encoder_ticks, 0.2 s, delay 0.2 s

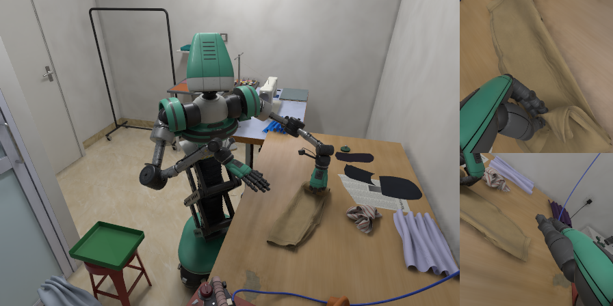R joints 46 32 -39 124 41 -83 24, 467 -32 1005, 12 9 -99, 81 56 15, 30, tips 56 104 74, 27 144 97, 4 154 102, -18 145 98, -40 123 85. L joints 40 54 -30 91 67 -88 -33, 478 350 865, -26 33 -91, -56 71 42, 0, tips 13 -35 124, 25 -47 124, 6 -50 126, -11 -43 56, -22 -42 51. Torso joints 269. Base. Camera 1289 -510 1731, -77 38 -51, 45 89 -1
2575,2414,1599,3465,2512,1101,2326,30,56,104,74,27,144,97,4,154,102,-18,145,98,-40,123,85,2502,2660,1701,3081,2812,1042,1674,0,13,-35,124,25,-47,124,6,-50,126,-11,-43,56,-22,-42,51,269,0,0,2048

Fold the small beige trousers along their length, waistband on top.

2575,2414,1599,3465,2512,1101,2326,29,56,104,74,27,144,97,4,154,102,-18,145,98,-40,123,85,2536,2604,1651,3032,2755,1031,1679,0,19,-70,107,19,-34,117,4,-32,114,-11,-44,55,-21,-41,51,269,0,0,2048
